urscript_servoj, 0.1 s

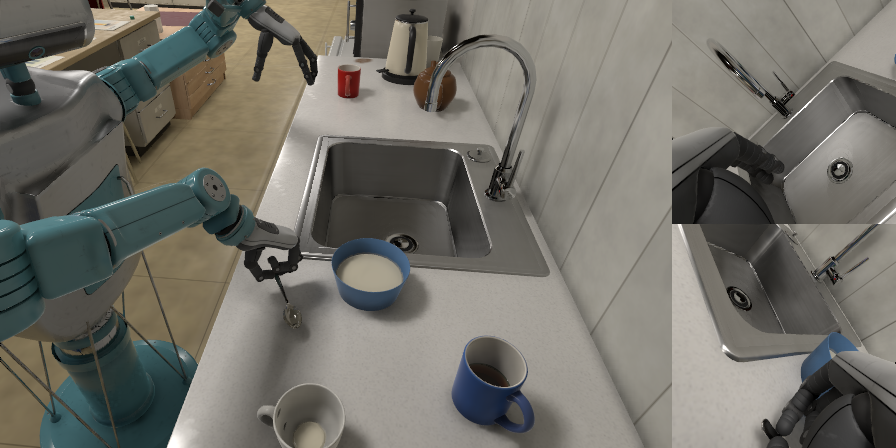R joints 126 37 -115 119 -115 55 -118, 522 -101 26, 6 -9 -99, 87 49 0, 0, tips 18 35 107, 20 53 108, 6 38 69. L joints 122 59 -64 113 87 -104 52, 473 277 249, 0 0 -100, -100 0 0, 96, tips 15 12 123, 21 -106 124, 4 -106 125. Torso joints 218. Camera 651 -619 560, -5 79 -61, 100 8 3
servoj([2.2027, 0.6398, -2.0091, 2.0699, -2.0050, 0.9539, -2.0601]) # right
rq_move(255) # right
set_thumb([0.018, 0.035, 0.107]) # right
set_index([0.020, 0.053, 0.108]) # right
set_middle([0.006, 0.038, 0.069]) # right
servoj([2.1347, 1.0328, -1.1193, 1.9767, 1.5101, -1.8121, 0.9042]) # left
rq_move(0) # left
set_thumb([0.015, 0.012, 0.123]) # left
set_index([0.021, -0.106, 0.124]) # left
set_middle([0.004, -0.106, 0.125]) # left
set_torso([0.218])

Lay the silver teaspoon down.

servoj([2.1742, 0.6154, -2.0377, 2.0761, -2.0749, 0.9382, -2.0092]) # right
set_thumb([0.018, 0.038, 0.105]) # right
set_index([0.020, 0.050, 0.106]) # right
servoj([2.1319, 1.0337, -1.1204, 1.9788, 1.5091, -1.8099, 0.9054]) # left
set_torso([0.219])
